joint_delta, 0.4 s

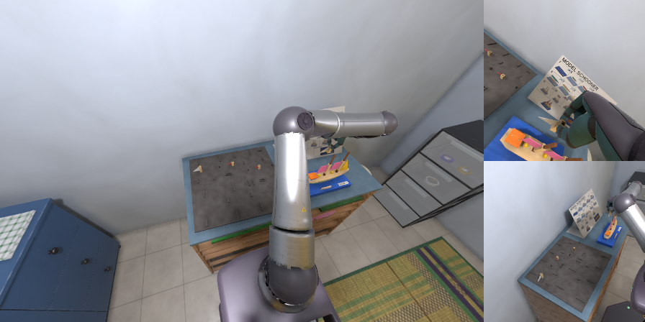R joints 19 53 -68 81 90 80 -96, 474 -422 283, 5 -2 -100, 100 0 5, 1, tips 15 35 123, 16 57 125, 7 45 63, -10 43 56, -22 42 51. Torso joints 726. Base. Head -16 47. Camera 36 130 812, 64 -19 -74, -27 -96 0

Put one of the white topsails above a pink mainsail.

R553508508477503526480499t502514495i502485494m500499500r500499500l500500500
